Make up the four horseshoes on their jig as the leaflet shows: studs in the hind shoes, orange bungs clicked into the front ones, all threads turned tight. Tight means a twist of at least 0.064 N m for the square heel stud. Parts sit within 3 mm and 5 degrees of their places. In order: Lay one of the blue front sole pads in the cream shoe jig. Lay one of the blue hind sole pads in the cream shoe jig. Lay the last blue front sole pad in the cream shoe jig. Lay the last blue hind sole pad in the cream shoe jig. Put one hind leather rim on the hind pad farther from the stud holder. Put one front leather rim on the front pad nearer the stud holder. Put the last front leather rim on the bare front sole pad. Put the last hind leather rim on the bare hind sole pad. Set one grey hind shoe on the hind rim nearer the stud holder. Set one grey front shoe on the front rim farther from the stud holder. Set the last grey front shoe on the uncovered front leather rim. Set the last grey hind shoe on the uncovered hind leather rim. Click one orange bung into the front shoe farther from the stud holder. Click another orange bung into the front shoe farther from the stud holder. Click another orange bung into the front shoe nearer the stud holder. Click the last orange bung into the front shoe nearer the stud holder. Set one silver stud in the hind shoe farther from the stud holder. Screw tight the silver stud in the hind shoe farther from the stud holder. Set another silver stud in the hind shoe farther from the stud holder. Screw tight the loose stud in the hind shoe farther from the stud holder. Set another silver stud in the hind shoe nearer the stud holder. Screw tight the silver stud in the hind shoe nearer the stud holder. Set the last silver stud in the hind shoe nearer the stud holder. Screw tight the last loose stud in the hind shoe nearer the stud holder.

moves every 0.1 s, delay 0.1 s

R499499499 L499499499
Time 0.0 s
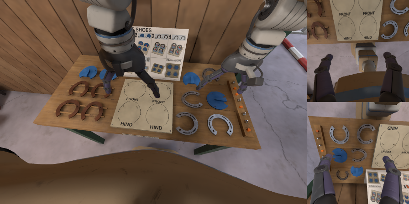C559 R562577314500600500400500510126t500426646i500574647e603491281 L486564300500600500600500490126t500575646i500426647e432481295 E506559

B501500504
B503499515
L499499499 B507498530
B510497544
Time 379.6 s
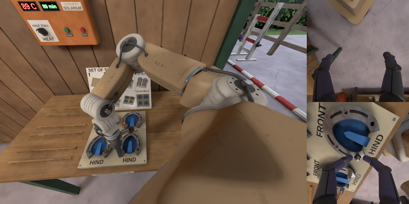C544 R461634308500600500559500419025t500479646i500521647e488530341 L400625205500600500510500401126t500574647i500427647e392531159 E444544

R501499500500444500500e498498498
R502499500500444500500
R501499500500444501500e500499500
R501498500499444501500e502501502
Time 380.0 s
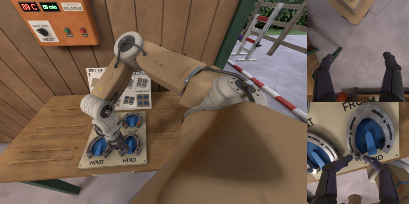C544 R461635308500600500600500492025t500479646i500521647e487529340 L400625205500600500510500401126t500574647i500427647e392531159 E444544

R502498500500444500500
R501499500500444500500e500503501
R501499500500444500500
R502499500500444500500e499501499
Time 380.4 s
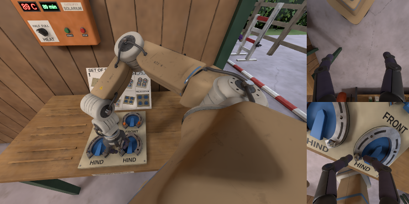C544 R461635308501600500572500569025t500479646i500521647e488530340 L400626205500600500510500401126t500574647i500427647e392531159 E444544

R502499500500456500500
R501499500499478501500
hold
hold
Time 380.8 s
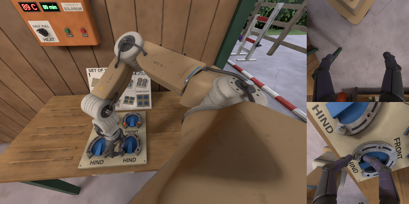C544 R461635308500600499539501592025t500479646i500521647e488530341 L400626205500600500510500401126t500574647i500427647e392531159 E444544

Rt500506500i500495500
hold
Rt500506500i500495500
Rt500506500i500495500
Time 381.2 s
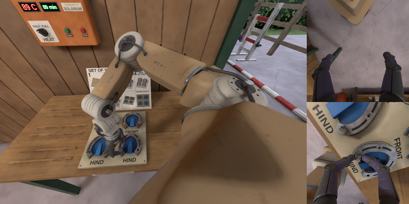C544 R461635308500600499539501592015t500484646i500516647e488530341 L400626205500600500510500401126t500574647i500427647e392531159 E444544

Rt500506500i500495500
Rt500501500i500495500
Rt500503499i500497499
Rt500508497i500491496
Rt500512494i500485493
Rt500513494i500484493
R502499500501503500500
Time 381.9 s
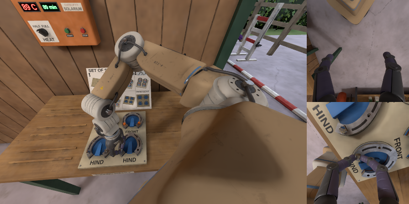C544 R461635308500600499539501592009t500487647i500513647e488530341 L399626205500600500510500401126t500574647i500427647e392531159 E444544

R502499500501523500500
R501499500500545500500
R501499500499554500500
R502499500500555500500
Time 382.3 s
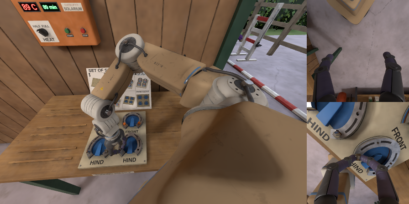C544 R461635308500600500575500566009t500488646i500513646e489533342 L400626205500600500510500401126t500574647i500427647e392531159 E444544

R502499500500556500500
R501499500500556500500
R501499500500557500500
R502499500500557500500
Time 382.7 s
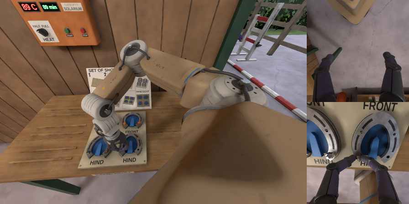C544 R461635308500600500599500488009t500488646i500513646e490538344 L400626205500600500510500401126t500574647i500427647e392531159 E444544

R502499500500556500500
R501499500500555499500e500505500
R501499500500556499500
R501499500500556500500
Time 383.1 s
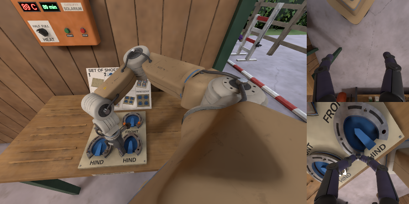C544 R461635308500600500565499424009t500488646i500513646e491540344 L400626205500600500510500401126t500574647i500427647e392531159 E444544

R501499499500555500500e500500500
R502499499500556500500
R501499499500556500500e499501499
R501499500500555500500e498498498
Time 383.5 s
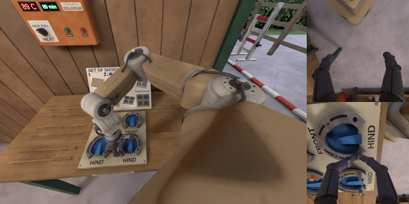C544 R461635308500600499475500403009t500488646i500513646e492541345 L399625205500600500510500401126t500574647i500427647e392531159 E444544

R501499500500556500500
R501499500500557500500e500502500
R501499500500556500500e498496499
R501499500500557500500
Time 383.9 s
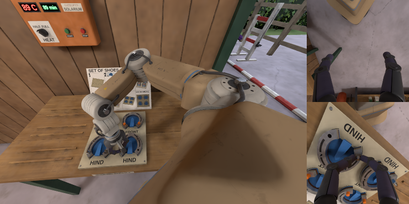C544 R461635308500600500411500454009t500488646i500513646e491541344 L399626205500600500510500401126t500574647i500427647e392531159 E444544

R501499500500556500500
R501499500500553500500
R501499500500532500500
R501499500500512500500
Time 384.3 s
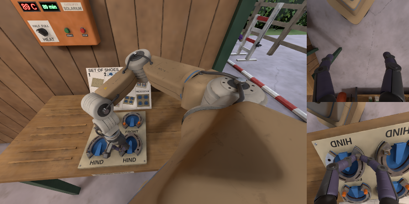C544 R461635308500600500405500530009t500488646i500513646e492544345 L399625205500600500510500401126t500574647i500427647e392531159 E444544

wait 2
Rt500508497i500488495
Rt500503499i500496499
Rt500499500i500501500
Rt500497500i500503500
Rt500495500i500505500
Rt500492500i500508500
